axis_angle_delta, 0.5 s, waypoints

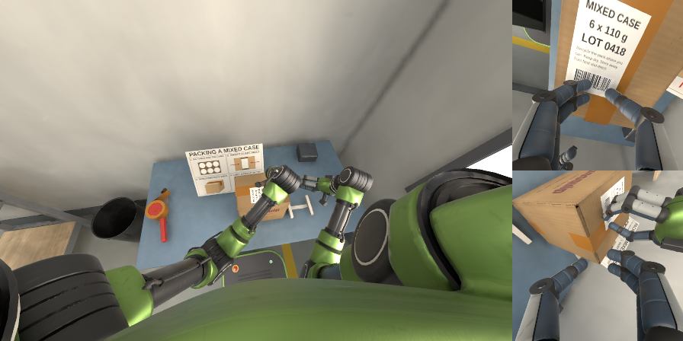R 397 -263 319, 47 69 -55, 15 55 82, 28, tips 0 -23 145, 12 22 147, -12 22 147. L 410 -143 284, 0 -2 -100, 98 18 0, 20, tips 0 19 144, 12 -17 145, -12 -18 146. Base. Camera 99 -12 998, 51 -9 -86, -17 -99 0

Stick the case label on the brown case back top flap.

right position: 0.0 0.0 0.0; gripper: 2.8; thumb: 0.0 0.0 0.0; index: 0.0 0.0 0.0; middle: 0.0 0.0 0.0
left position: -1.6 1.0 -0.3; rotation: 0.24 0.97 0.00 0.6; gripper: 2.2; thumb: 0.0 0.0 0.0; index: 0.0 -0.2 0.1; middle: 0.0 -0.2 0.1
base: 0.0 0.0 0.0
